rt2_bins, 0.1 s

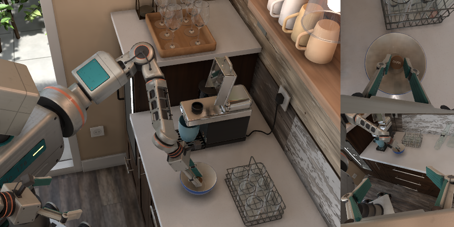R 383 -77 423, 27 77 -58, 95 -30 5, 144. L 580 431 57, 48 21 -85, 39 -92 0, 36. Camera 960 -545 1460, -33 62 -71, 87 50 3

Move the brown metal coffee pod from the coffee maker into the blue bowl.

0 128 128 128 128 128 128 0 128 128 128 128 128 128 156
